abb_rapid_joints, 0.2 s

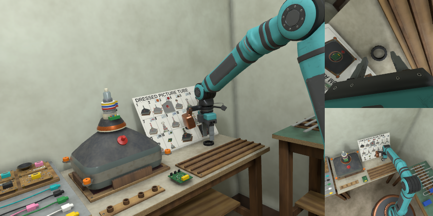R joints 0 13 108 0 59 -79, 733 -5 36, 0 0 -100, -98 20 0, 65. Camera -206 680 433, 88 -43 -20, -45 -89 -10
MoveAbsJ [0.4,12.6,108.1,-0.1,59.0,-78.8], vmax, fine, tool0;
g_MoveTo 64.9;

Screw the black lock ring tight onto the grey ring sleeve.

MoveAbsJ [0.3,13.2,108.8,-0.1,57.7,-78.7], vmax, fine, tool0;
